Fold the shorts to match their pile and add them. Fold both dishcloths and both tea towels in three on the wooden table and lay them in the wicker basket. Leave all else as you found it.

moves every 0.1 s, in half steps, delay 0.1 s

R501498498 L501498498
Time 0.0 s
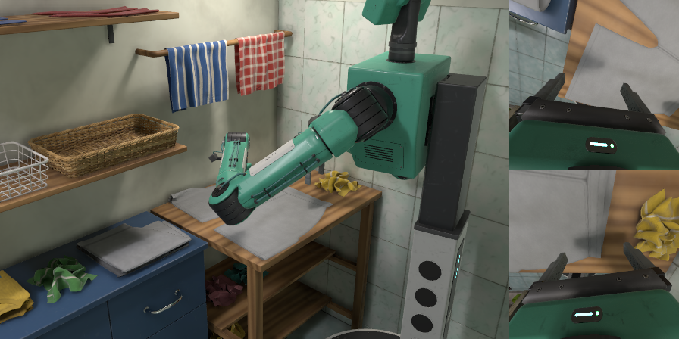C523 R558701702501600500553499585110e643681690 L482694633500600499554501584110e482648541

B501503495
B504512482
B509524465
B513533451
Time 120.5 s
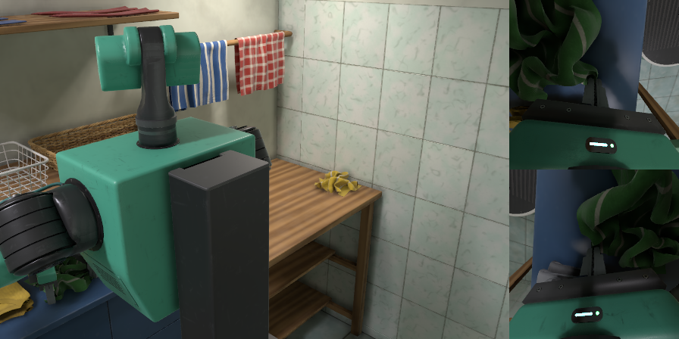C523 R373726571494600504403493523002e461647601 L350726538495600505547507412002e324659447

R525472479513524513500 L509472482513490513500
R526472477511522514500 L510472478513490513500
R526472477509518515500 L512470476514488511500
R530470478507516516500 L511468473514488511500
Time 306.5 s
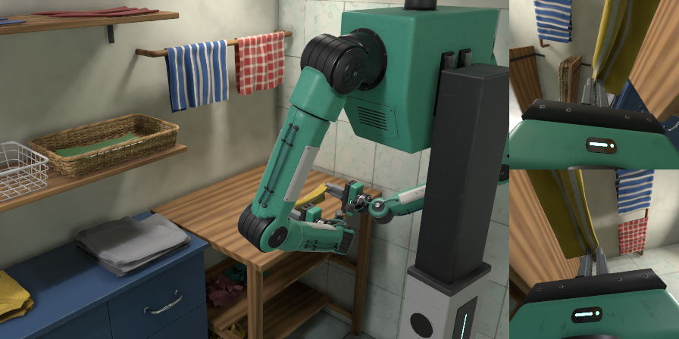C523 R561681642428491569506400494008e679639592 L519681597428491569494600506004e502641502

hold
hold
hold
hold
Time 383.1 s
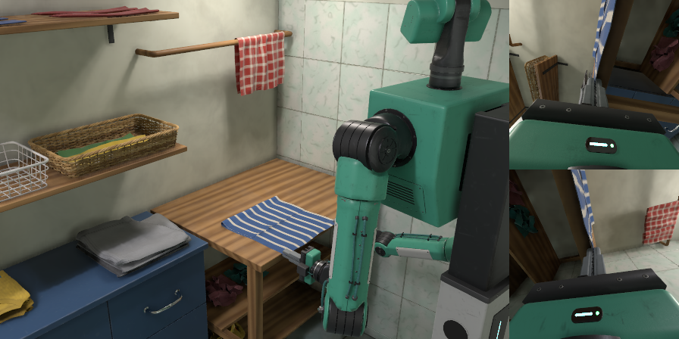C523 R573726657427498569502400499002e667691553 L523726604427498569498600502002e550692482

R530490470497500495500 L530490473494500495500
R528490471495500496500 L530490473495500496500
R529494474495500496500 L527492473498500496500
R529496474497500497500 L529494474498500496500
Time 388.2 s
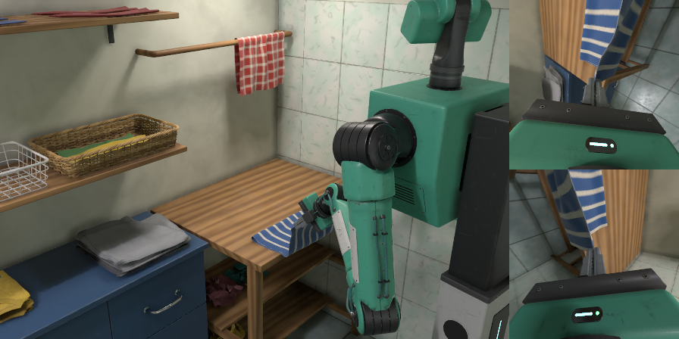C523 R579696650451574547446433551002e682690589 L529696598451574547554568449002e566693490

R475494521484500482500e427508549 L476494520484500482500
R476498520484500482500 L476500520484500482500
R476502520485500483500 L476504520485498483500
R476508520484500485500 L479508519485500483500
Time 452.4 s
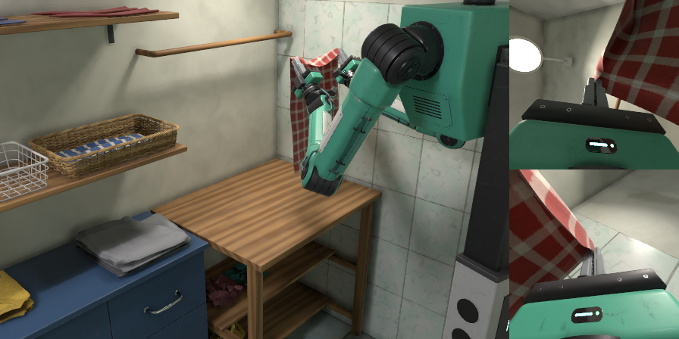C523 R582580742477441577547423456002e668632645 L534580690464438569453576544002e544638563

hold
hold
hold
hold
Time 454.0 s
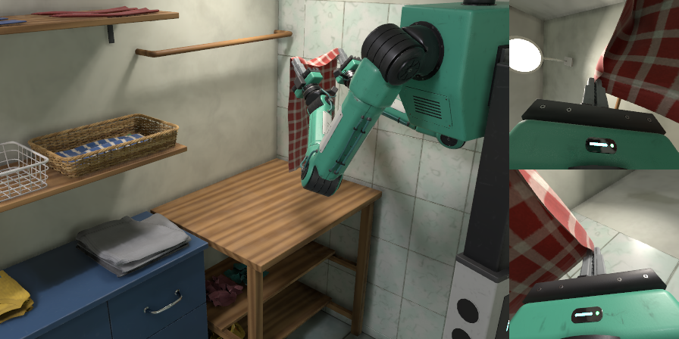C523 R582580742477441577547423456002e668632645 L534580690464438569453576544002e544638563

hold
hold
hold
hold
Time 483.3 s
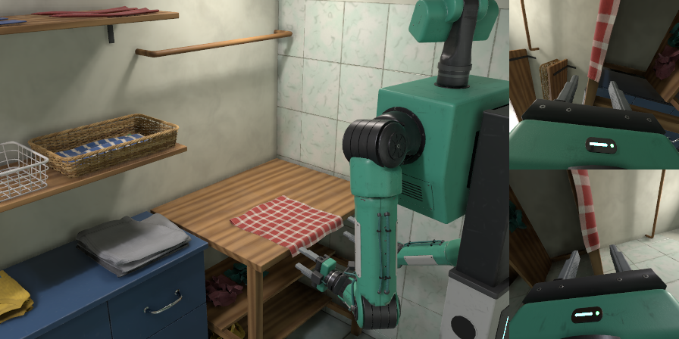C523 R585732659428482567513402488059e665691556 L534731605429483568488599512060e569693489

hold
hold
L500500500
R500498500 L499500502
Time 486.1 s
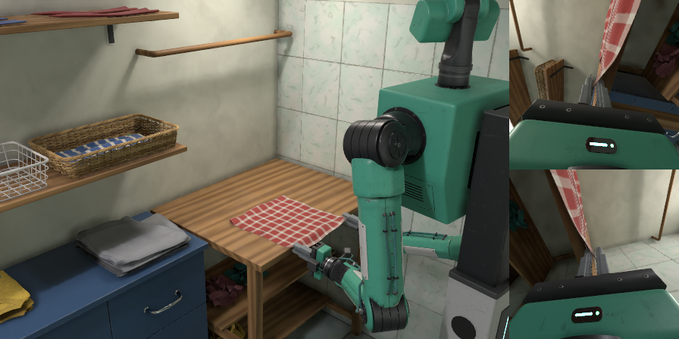C523 R581724663428491568507400494002e668691556 L531724609427492568494600505002e573692487

R500506500 L501506498
L501504498
R501500498
hold
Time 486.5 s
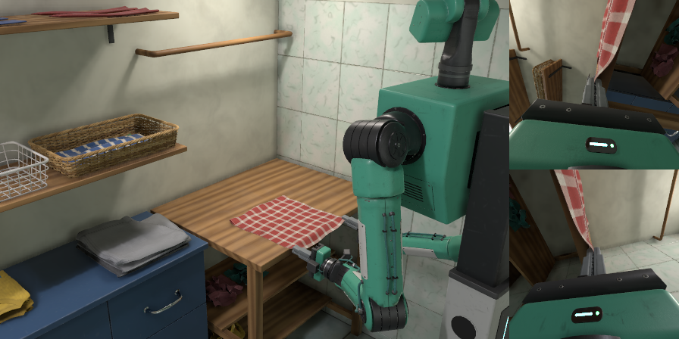C523 R581726663428491568507400494002e668691556 L530726609427492568494600505002e573692487

hold
hold
hold
L501498498
hold
hold
hold
hold
L501498498
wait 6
R503496497
hold
hold
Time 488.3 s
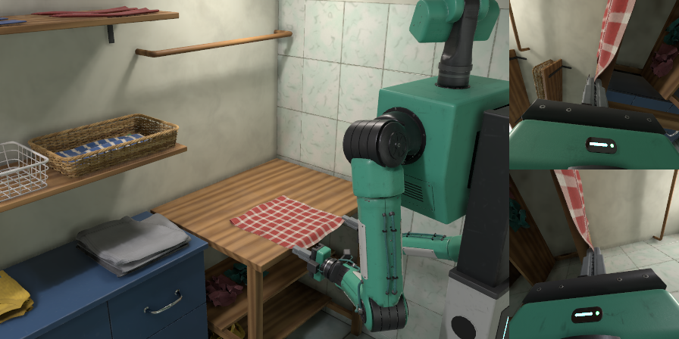C523 R581725662428491568507400494002e668691556 L531725609427492568494600505002e573692487

hold
R510498490497500495500 L512496489497500497500
R521494481493500492500 L522494479495500493500
R527492473492500491500 L529494474495500493500
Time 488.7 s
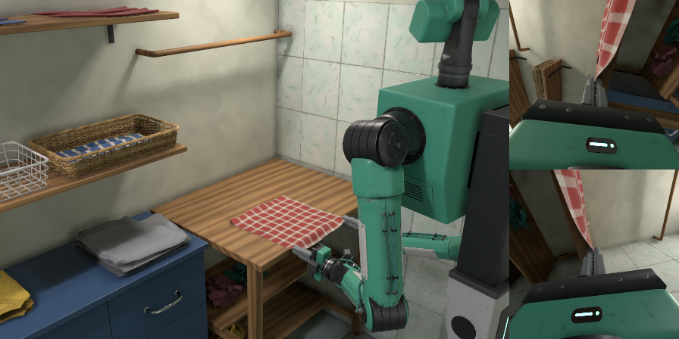C523 R583725661427494569504400496002e672690553 L532725608427494569496600504002e575692484

R527494473493500492500 L527494473495500493500
R526496475495502493500 L526496475495500493500
R526496475497500495500 L526496475497500495500
R526494475495500496500 L526496475495500496500
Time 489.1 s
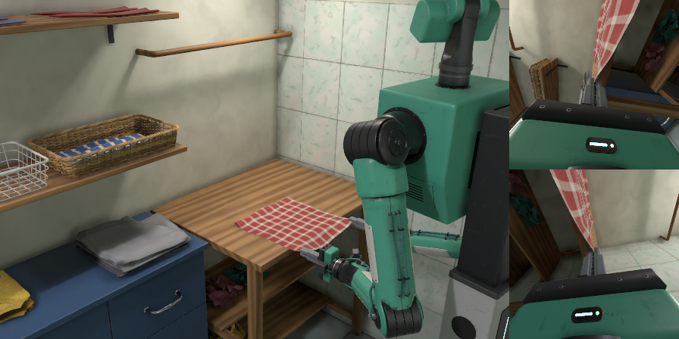C523 R588724656428502569499400501002e679687548 L538724602427501569501600500002e581689478

R527494473497500497500 L527496473495500496500e527488476
R527496473497500497500 L529494474e527486476
R529496474497500497500 L527494473497500497500
R529496474497500497500 L527496473495500496500
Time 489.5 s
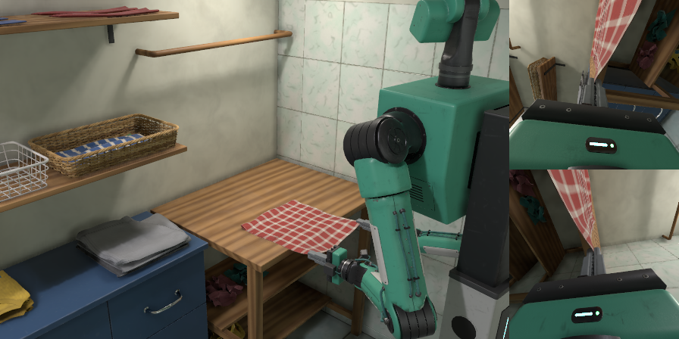C523 R594723650428505569496400504002e685684543 L544723597427504569503600497002e586686472

R528496471497500495500 L528498471497500495500
R528496471497500495500 L528498471498500496500
R530496473497500497500 L530496473497500497500
R530496473497500497500 L530496473497500497500
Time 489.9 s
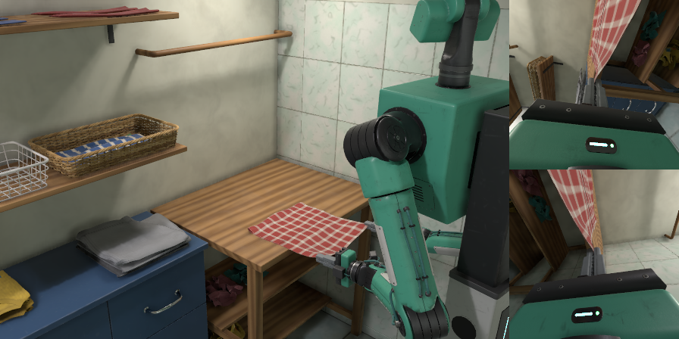C523 R601723644428510569493400506002e692679538 L550723590428509568506600494002e590683467

R530498473497500495500 L530498473498500496500
R528498471 L530498470495500496500
R527498473497500497500 L527498473495500496500
R517496483 L517498483
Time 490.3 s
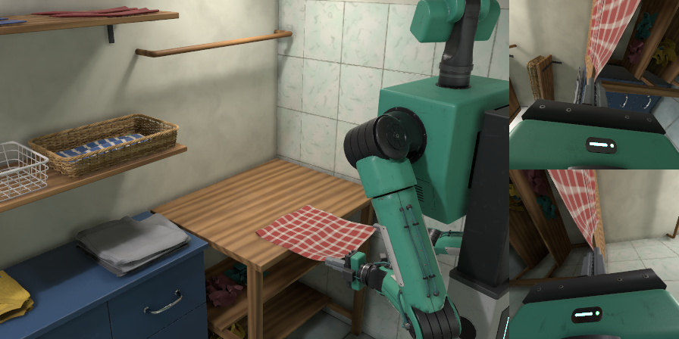C523 R607722638428513568490401509002e697674533 L557722584428513568509599491002e594679461

R505498494
L499500502
hold
hold
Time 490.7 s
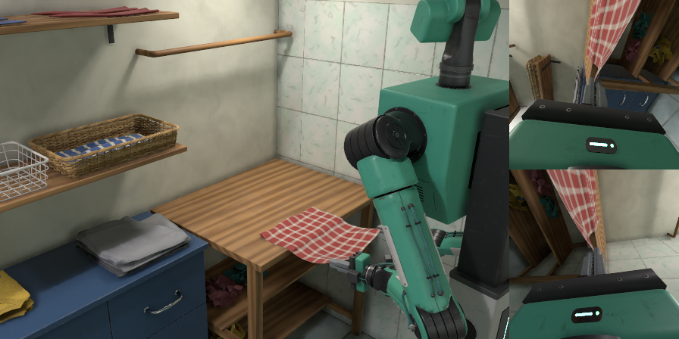C523 R609722636428514568490401509002e697674532 L558722583428513568510599491002e594679461

hold
R500500500
R499500502
hold
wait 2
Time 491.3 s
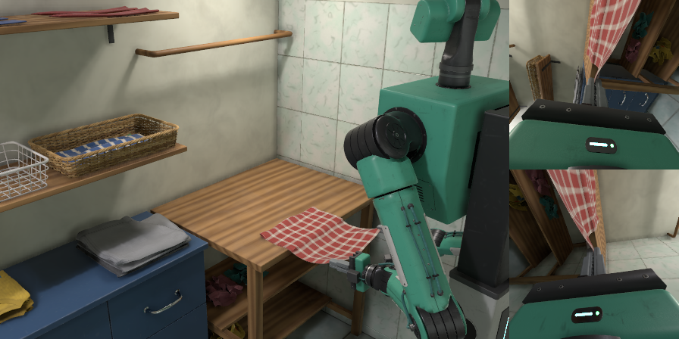C523 R608722636428514568490401509002e697674532 L558722583428513568510599491002e594679461

R496488502497500495500 L496486502497500495500
R492474507493500492500 L492472507493500492500
R490468510492500491500 L490468510492500491500e543482501
R488470511491500492500 L487470510492500491500e547482505
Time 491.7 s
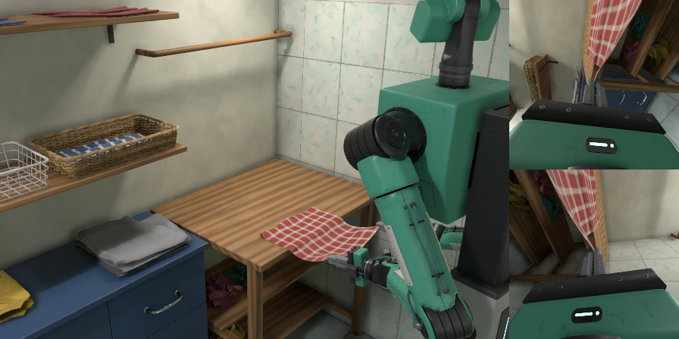C523 R607718638429520568485402513002e703673536 L556718584429519567514598487002e600677460

R486470511491500492500 L487470510492500491500e546482509
R486470511493498492500 L488470511492500494500e548482513
R484470513493498492500 L486472511492500494500e551482520
R484470513492500491500 L484472513492500491500e536490519
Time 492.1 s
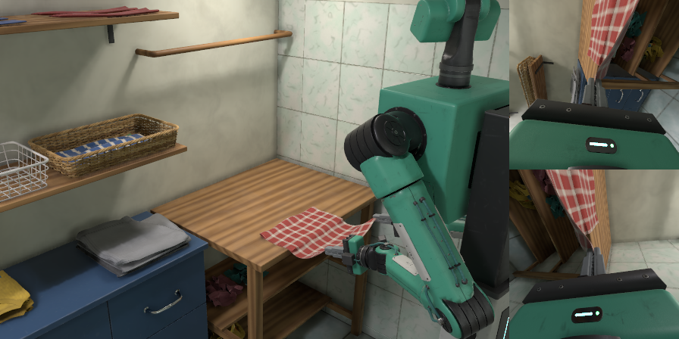C523 R604711640430528566480404519002e711674547 L554711587430528566520596481002e610673463

R483470515490500490500 L483470515490500487500e521498519
R482470513487500487500 L482470513489500486500e505506519
R480470515487500487500 L480470515487500487500e486516517
R479470516487500487500 L479470516487500487500e481522523
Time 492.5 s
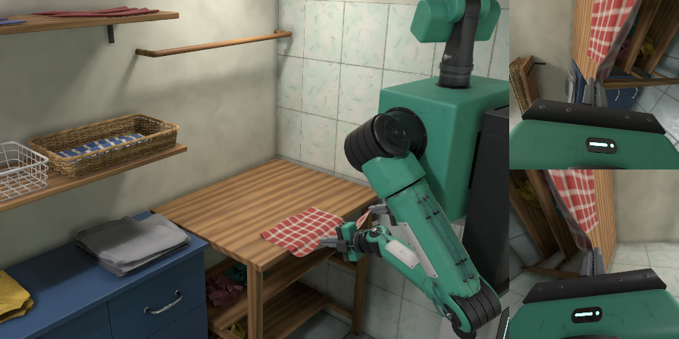C523 R600705644433540563471408527002e717676564 L550705590433540563529592473002e612674467

R476472517487498487500 L478472518487500487500
R478474518487498484500 L479472519487500487500
R478476518487500484500e474518567 L478476521489500486500e461532535
R476478517487500487500e466520558 L476480520489500486500e444540537
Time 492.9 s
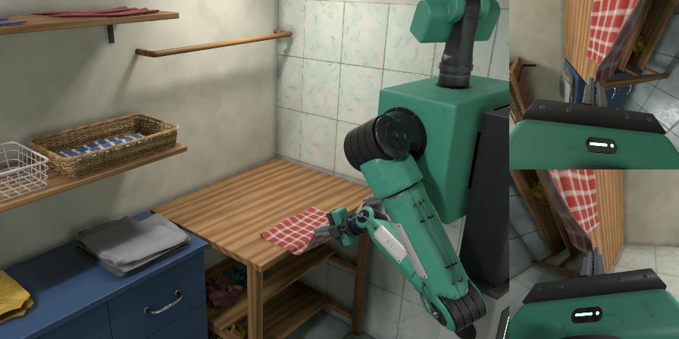C523 R596699648438552559462415536002e714679581 L545699595438552559538585465002e606680474

R473482517486500486500 L473484517486500486500e454536548
R474484520485500483500 L474484520484500482500e470528563
R474486523484500482500 L474486523484500482500e460530568
R473488524484500482500 L474486523484500482500e446532570
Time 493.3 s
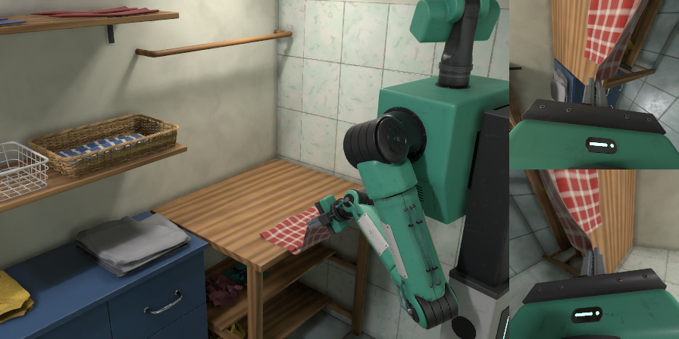C523 R590696653445566552452425545002e704684595 L540696600445566552548576455002e597687487

R471488523484500482500 L471488523484500482500e452526575
R470488522484500482500 L471490523484500482500e451520576
R472490521483500483500 L474492523484500482500e441518573
R475494521483498483500 L475494521484500482500e447512573
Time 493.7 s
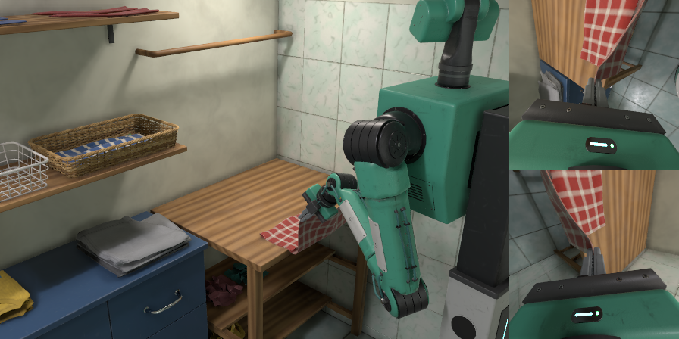C523 R584694659455578543443438554002e689687608 L534694605455578543557562446002e585692503

R474498520484498482500 L475498521484500482500e448508568
R474504520485500483500 L475504521485500483500e441506560
R476510520485500483500 L475510518485500483500e452500556
R476514520485500483500 L475514518485500483500
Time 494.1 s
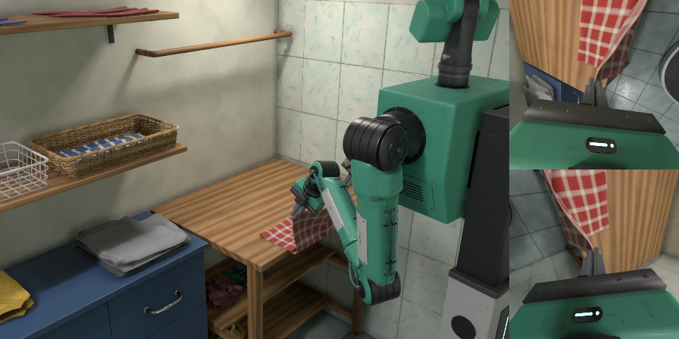C523 R578696664466588532436453560002e676686618 L528695610466588533564547440002e574693517

R476518520485500483500 L478520518485500483500
R478522518485500483500 L479524519485500483500e459494547
R476524517484500485500 L479524519485500483500e443494539
R476526517484500485500 L475526518485500483500
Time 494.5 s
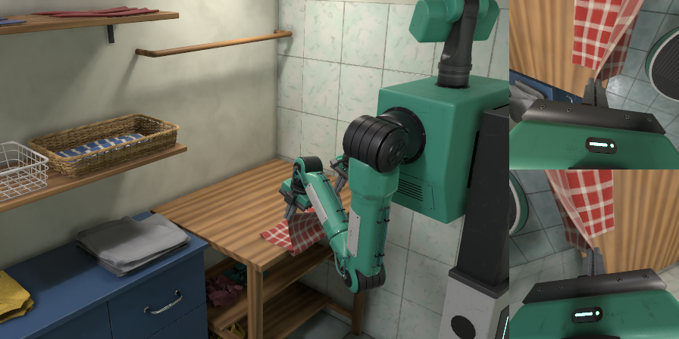C523 R573701669477595521431469565002e664684625 L523700615477595522569531435002e565692527

R476526517485500483500 L476526517485502483500
R481524518485500483500 L481524518485502483500
R481522518487500484500 L482522516486500486500
R479522516489500486500 L482522516487500487500
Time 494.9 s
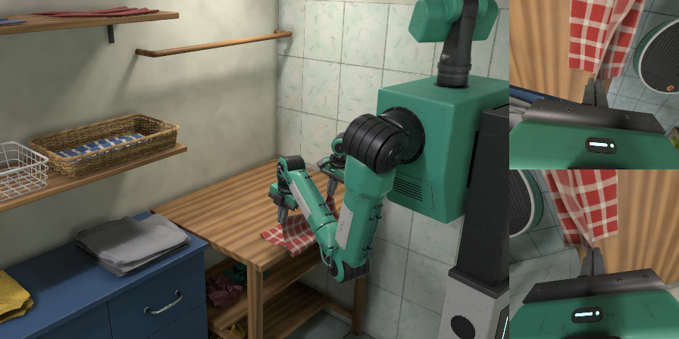C523 R568707673490599510428486568002e654681630 L518706619489599510572515432002e559689536

R480522515487500487500 L482524516487500487500
R480522515487500487500 L480524515487500487500
R482524516489500488500 L482524516489500486500
R482524516489500488500 L483524515490500487500
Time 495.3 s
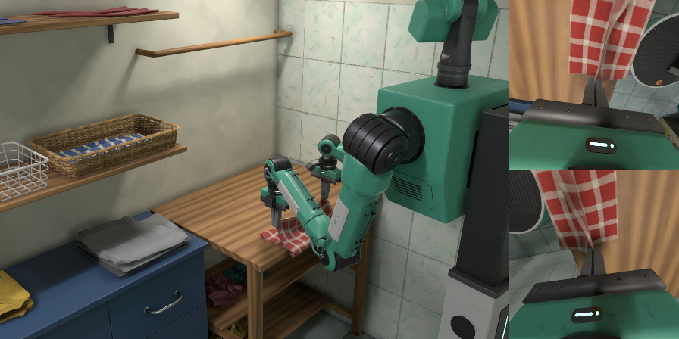C523 R564712677499600500427499569002e644677634 L514712623500600500573500431002e554685544

R483526515489500486500 L483524515489500488500
R482524513489500486500 L483526512487500487500
R482526513489500488500 L484526513489500486500
R484524513489500488500 L484524513490500487500
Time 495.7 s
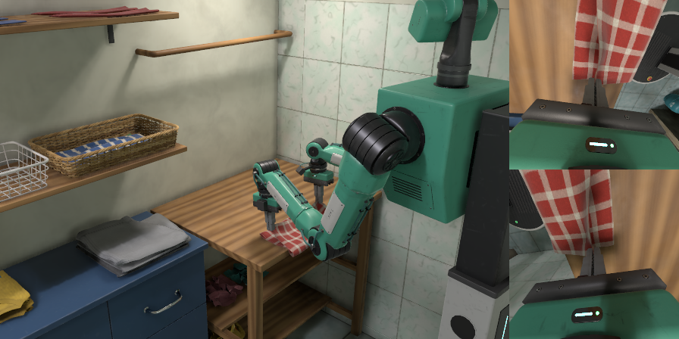C523 R560719681510599491428514568002e634672638 L510719627510599491572486432002e548681552

R492514507 L491512508
L497502500498500499500
hold
hold
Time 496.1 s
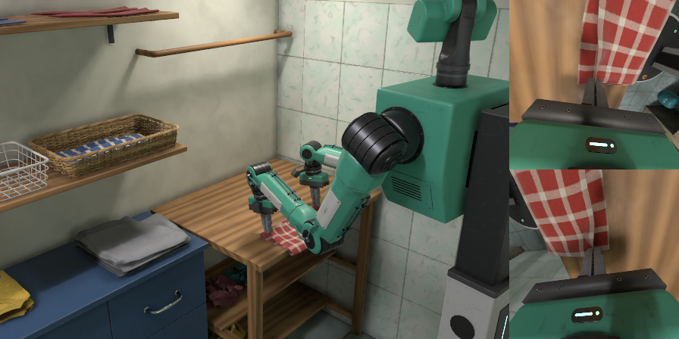C523 R559721682512598488428517568002e631670639 L509720628513598488571483432002e546679554

hold
R498498499
hold
R498496496 L500500497
